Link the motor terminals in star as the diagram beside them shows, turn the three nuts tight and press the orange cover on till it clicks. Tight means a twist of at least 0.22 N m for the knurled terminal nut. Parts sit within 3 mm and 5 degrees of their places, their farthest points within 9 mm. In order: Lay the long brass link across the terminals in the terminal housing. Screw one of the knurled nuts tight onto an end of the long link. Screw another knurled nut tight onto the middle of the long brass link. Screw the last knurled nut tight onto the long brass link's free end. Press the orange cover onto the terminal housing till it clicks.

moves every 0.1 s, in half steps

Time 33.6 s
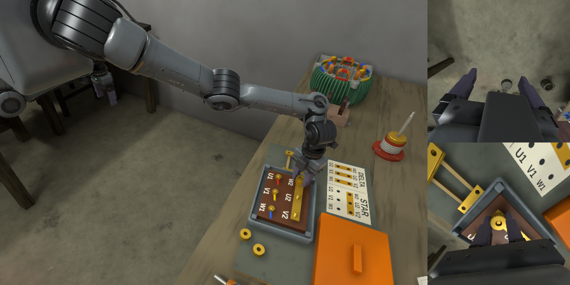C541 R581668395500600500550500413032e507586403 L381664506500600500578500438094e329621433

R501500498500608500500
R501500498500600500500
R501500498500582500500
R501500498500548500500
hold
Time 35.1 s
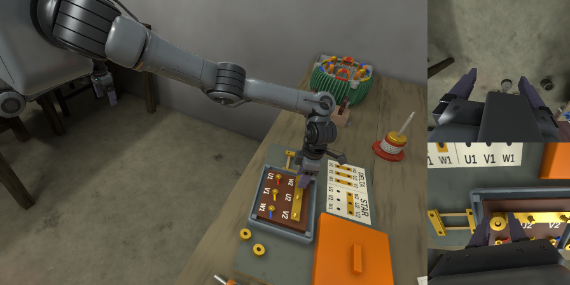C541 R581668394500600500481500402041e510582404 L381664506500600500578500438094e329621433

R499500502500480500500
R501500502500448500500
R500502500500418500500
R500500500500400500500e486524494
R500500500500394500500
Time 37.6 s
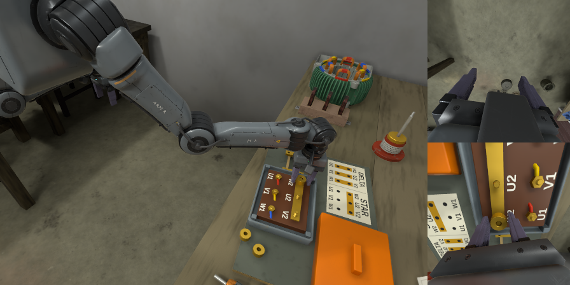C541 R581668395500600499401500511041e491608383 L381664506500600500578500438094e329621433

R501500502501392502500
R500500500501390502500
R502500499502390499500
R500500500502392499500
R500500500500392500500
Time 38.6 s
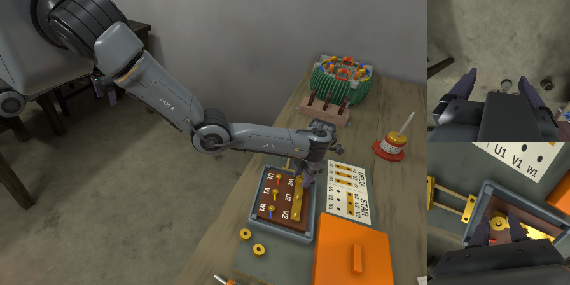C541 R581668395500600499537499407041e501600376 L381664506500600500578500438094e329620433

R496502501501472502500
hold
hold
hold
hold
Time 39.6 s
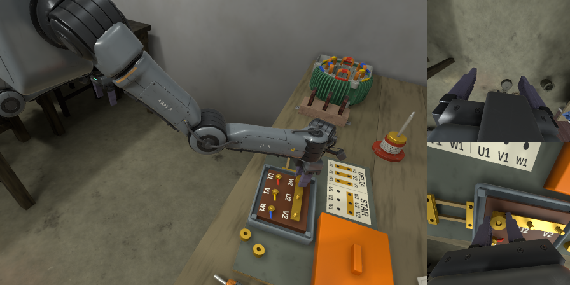C541 R581668395499600500504500400031e498603378 L381664506500600500578500438094e329620433

R502500499499610498500
R502500499499612498500
R502500499499612498500
R502500499499610498500
R501500498498610499500
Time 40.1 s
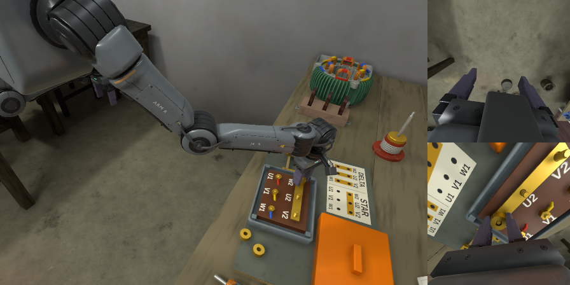C541 R581668395499600500409500458031e493607382 L381664506500600500578500438094e329620433

R501500498498604499500
R501500498499592498500
R499500498499564498500
R499500498499528498500
hold
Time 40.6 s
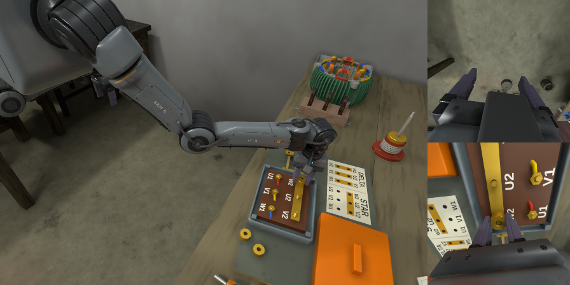C541 R581668395500600500404500527031e491608384 L381664506500600500578500438094e329620433

hold
R499500498500534500500
R499500498499572498500
R499500498498592499500
R499500498498604501500
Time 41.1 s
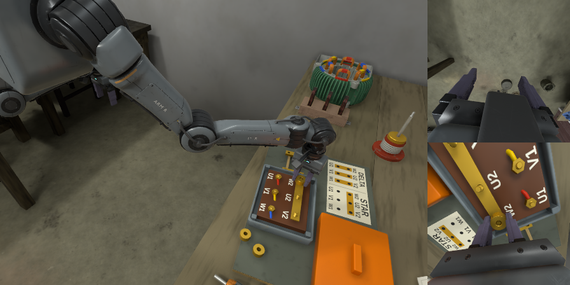C541 R581668395500600500427500568031e491608385 L381664506500600500578500438094e329620433

R499500498498610501500e512490519
R499500498498610501500
R499500498498610501500
R499500498498610501500
R499500498500610500500
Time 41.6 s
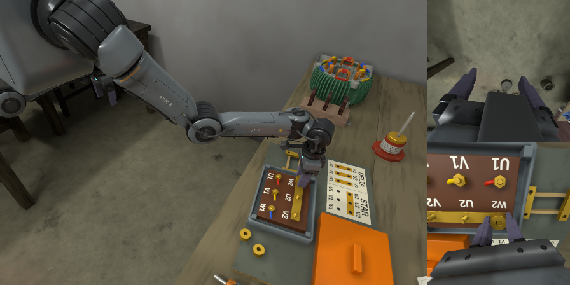C541 R581668395500600500524500597031e495604390 L381664506500600500578500438094e329621433

R499500498500610500500
R500500500498598501500
R500500500500582500500
R500500500500548500500
hold
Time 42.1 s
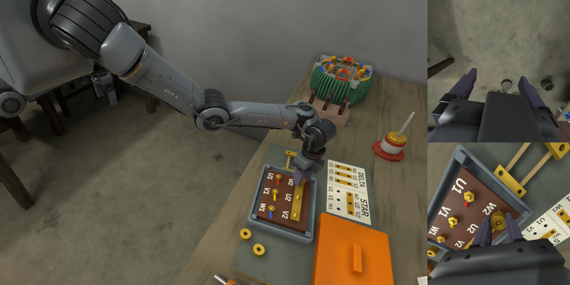C541 R581669395500600500587500550031e500598396 L381664506500600500578500438094e329621433

hold
R500500500500534500500
R500500500500572500500
R500500500500594500500
R500500500500606500500
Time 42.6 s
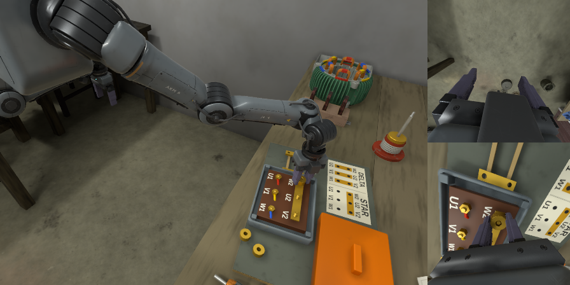C541 R581669395500600500600500504031e503594399 L381664506500600500578500438094e329621433

R500500500500610500500
R500500500500610500500
R500500500500610500500
R502500499500610500500
R502500499500610500500
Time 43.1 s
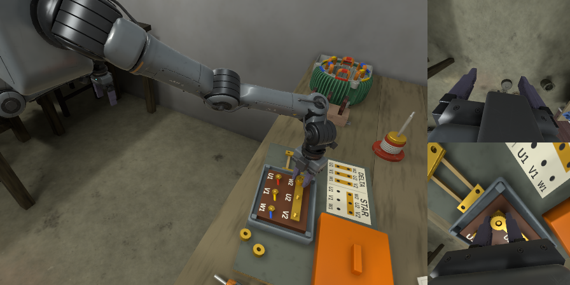C541 R581669395500600500552500415031e508586403 L381664506500600500578500438094e329621433

R502500499500608500500
R502500499499600498500
R502500499499582498500
R501500498500548500500
hold
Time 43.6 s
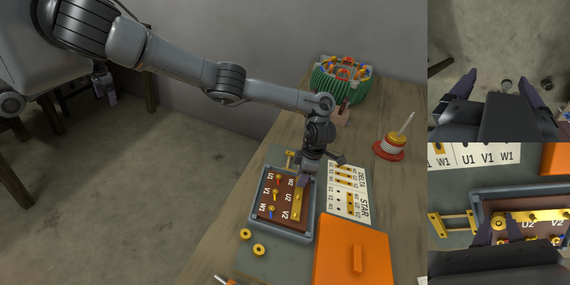C541 R581669395500600500475500403031e510581404 L381664506500600500578500438094e329621433

hold
R502500499500500500500
hold
hold
R501500498500498500510
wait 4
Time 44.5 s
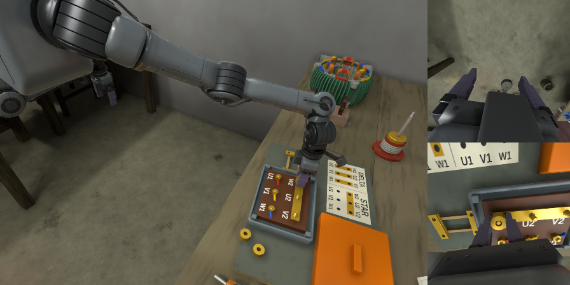C541 R581669395500600500474500404031e510581404 L381664506500600500578500438094e329621433

hold
hold
R500500500500500500500
R501500502500494500500
R501500502500464500500
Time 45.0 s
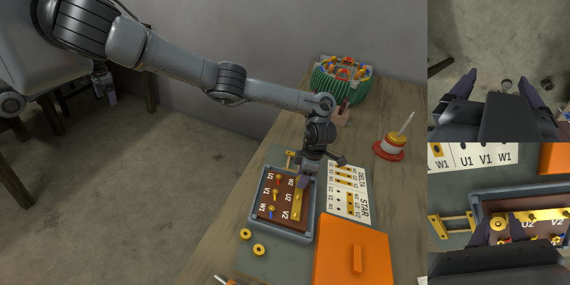C541 R581669395500600500475500403041e510581404 L381664506500600500578500438094e329621433

R500500500500430500500
R500500500500406500500
R500502500500394500500e484526495
R500500500500390500500
R498502501500388500500
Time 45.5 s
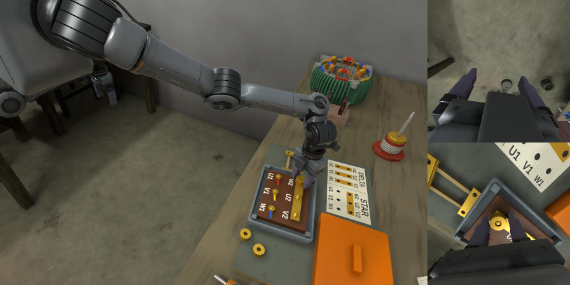C541 R581669395500600499559500419041e507586403 L381664506500600500578500438094e329621433

R500500500500388500500
R500500500500388500500
R500500500500388500500
R499500498501388502500
R499500498501390502500
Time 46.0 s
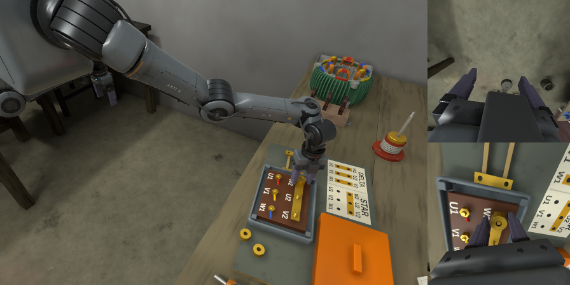C541 R581669395500600499599500515041e503593399 L381664506500600500578500438094e329621433

R502500499500390500500e475538472
R501502502500388500500
R498502501500392500500
R500500500502402499500
R500500500502418501460
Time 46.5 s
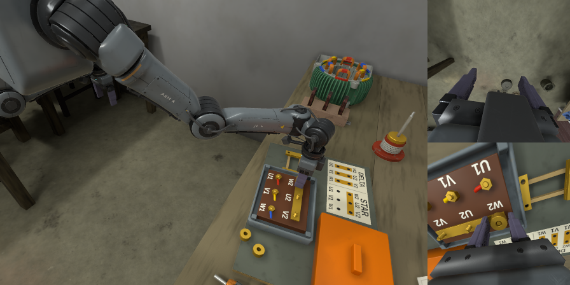C541 R581669395500600499538500593041e496603392 L381664506500600500578500438094e329621433

R500500500500452500460
R502500499500484500460
hold
hold
R500498500499502498467
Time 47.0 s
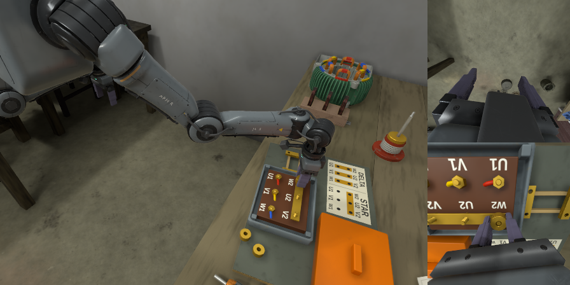C541 R581669395500600500517500599031e495604390 L381664506500600500578500438094e329621433

R500500500499508498500
R500500500500536500500
R500500500500570500500
R500500500500594500500
R500500500500606500500
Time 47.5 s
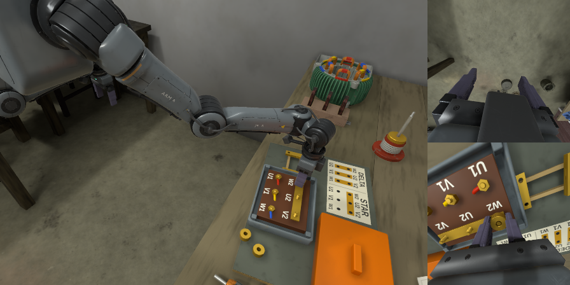C541 R581669395500600500560500580031e498601394 L381664506500600500578500438094e329621433

R500500500499610498500
R499500498499612498500
R499500498499612498500
R499500498499612498500
R499500498499610498500
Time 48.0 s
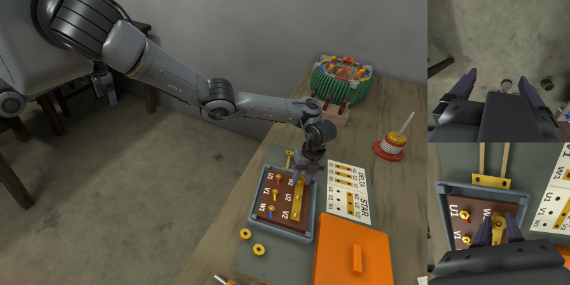C541 R581669395499600500600501498031e504591400 L381664506500600500578500438094e329621433

R499500498499612498500
R501500502500604500500
R502500501500588500500
R502498499499554498500
R499498498
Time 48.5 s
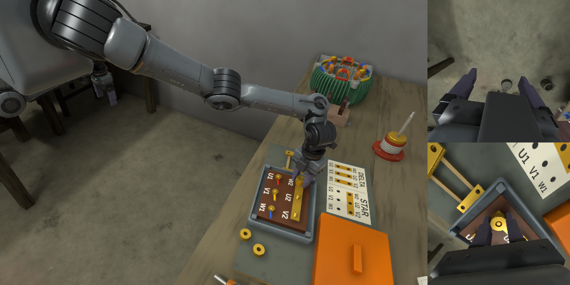C541 R581669395500600500562500421033e508586403 L381664506500600500578500438094e329621433

R500498500500508500500
hold
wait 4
R502496499
hold
hold
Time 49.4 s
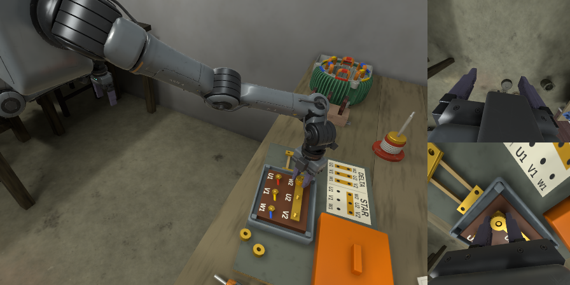C541 R581669395500600500558500419032e508586403 L381664506500600500578500438094e329621433

R502498499500530500500
R502498499500552500500
R499500498500540500500
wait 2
R500500500500504500513
hold
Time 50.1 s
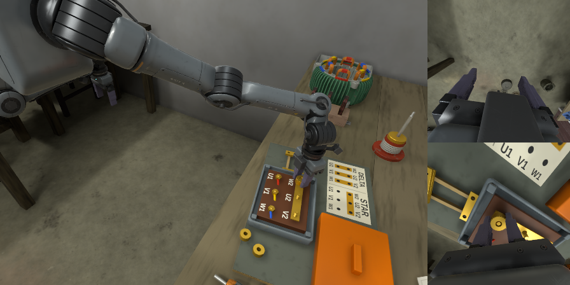C541 R581669395500600500538500407031e509584403 L381664506500600500578500438094e329621433

hold
hold
hold
R500500500
R500496500
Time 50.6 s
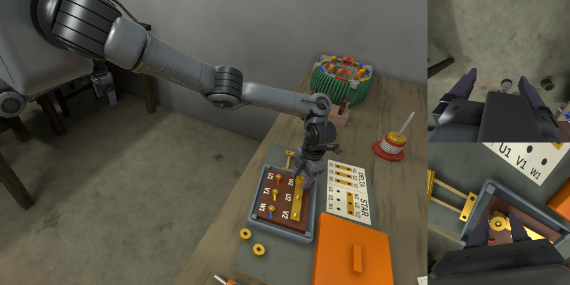C541 R581669395500600500536500407044e509584403 L381664506500600500578500438094e329621433

R500478500
R500462500
R494470495
R490484488
R497488482499498496500e499490517
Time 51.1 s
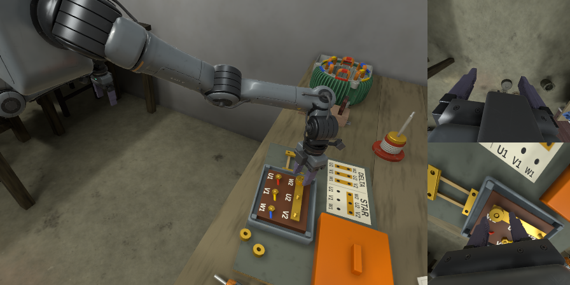C541 R580662393500600500536500407044e508584405 L381664506500600500578500438094e329621433

R493490485e507462538
R479496492499498502500e507462536
R472498492499498504500e500484521
R480494489e496496514
R488492487500498500500e498492513
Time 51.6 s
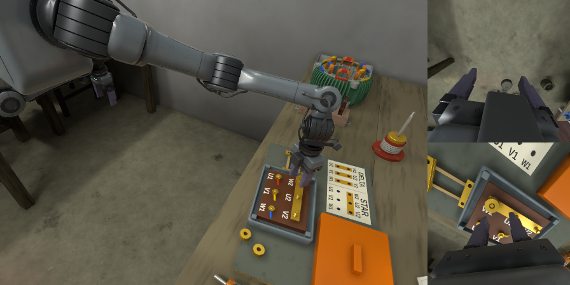C541 R575660390501600500538500407044e508579412 L381664506500600500578500438094e329620433

R476494478500490500500e496488522
R448496453498474501500e487492533
R423500434499460502500e483498532
R415502428501454502500e485498526
R417500427500450500500e490498516
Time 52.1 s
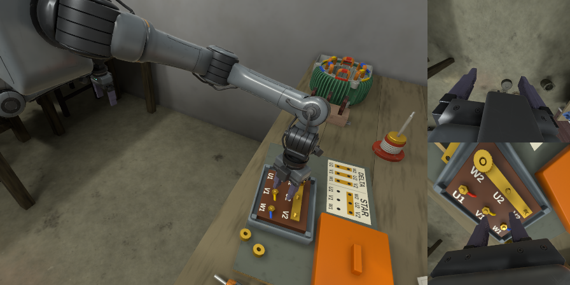C541 R558660374500600500565500424044e505577420 L381664506500600500578500438094e329621433

R418498425498450501500e497494509
R418500425498450501500e508486500
R418500425501450502500e517480493
R421504428501450502500e524478482
R428520434498450501500e526480475
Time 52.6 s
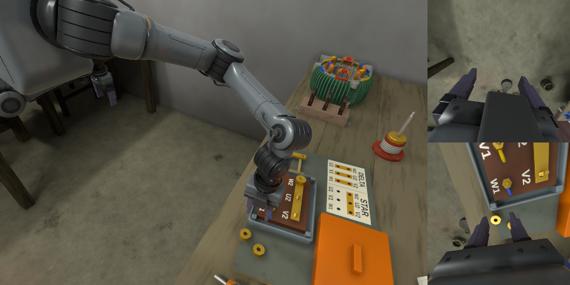C541 R535661354500600500593500462044e507573419 L381664506500600500578500438094e329620433

R442536449498454501500e523486472
R469544474501462502500e516494476
R491538492501474502500e508500485
R500520500e503500495
hold
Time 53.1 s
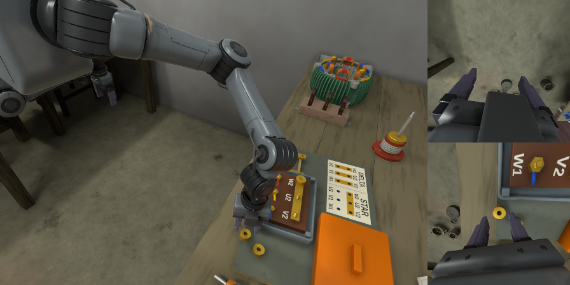C541 R529670349500600500599500486044e511571414 L381664506500600500578500438094e329620433

hold
R502514501
R505530503
R502534501
R502530499
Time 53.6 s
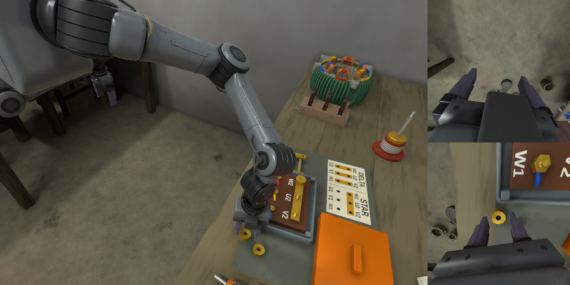C541 R530675350499600500599501486044e510574413 L381664506500600500578500438094e329620433

R502528499
R500524500499500498483
R500514500
R500508500
hold
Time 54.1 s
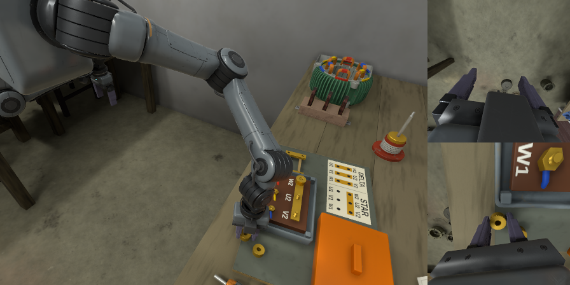C541 R530680349500600500599500486031e509577412 L381664506500600500578500438094e329620433

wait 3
R500500500500500500495
hold
hold
R501486502
R501468502
R502446499498500492500
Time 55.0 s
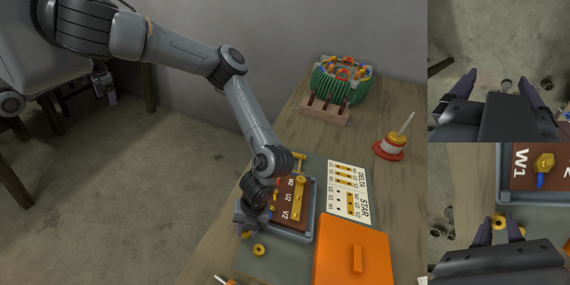C541 R530675350501600499599499486031e510575413 L381664506500600500578500438094e329620433

R506432498495498483500
R511426503492490480500
R521430508490478480500
R542454523486448481500
R563482535481416485500e468510539
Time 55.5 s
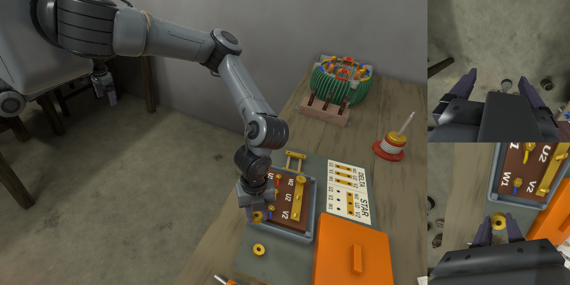C541 R537659353521598494596480517031e506569425 L381664506500600500578500438094e329620433

R569496542478400488500
R572498543474396491500
R570500543472394498500
R568502544473396502500
R568500544471396502500e488528493
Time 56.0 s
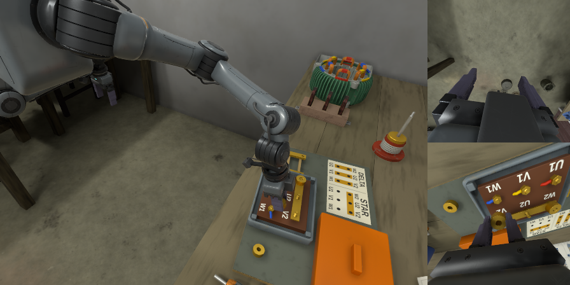C541 R557659365529595496534493594031e497577429 L381664506500600500578500438094e329621433

R566500545471396502500e493524490
R566500545471396502500e495526483
R565500541471396502500e499526477
R560502538471396501500e501526475
R552504532471398501500e499528475
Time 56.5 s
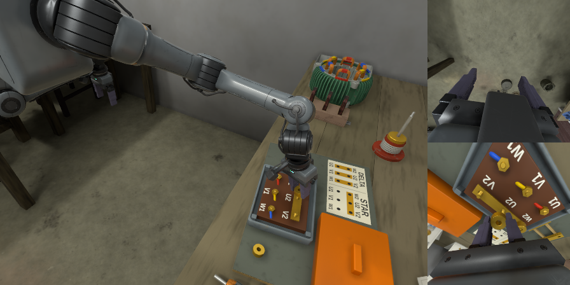C541 R573659376529596499447517583031e496584424 L381664506500600500578500438094e329620433

R529502518473408500500e493530477
R509498503477420499500e480544475
R501498498479428498500e465576446
R499500498480432502500e457598407
R498502501483434505500
